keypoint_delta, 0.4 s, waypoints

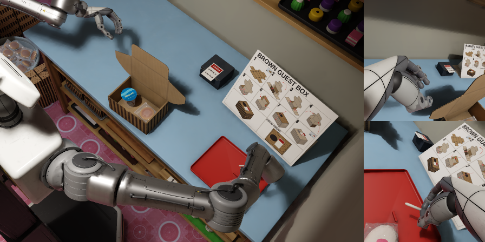R 389 1342 591, -1 100 -3, 11 3 99, 0, tips 19 44 122, 20 59 123, 7 48 70, -11 46 62. L -183 1149 1079, 52 71 -48, -67 -1 -74, 27, tips 15 -29 134, 25 -72 135, 6 -73 135, -11 -73 131. Base. Camera 2213, 7 86 50, 100 -8 0

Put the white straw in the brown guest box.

R373451591471492467478499465t500505498i500496498m500500500r500500500 L498501501498499497504499504t500500500i500499500m500501500 B500500500
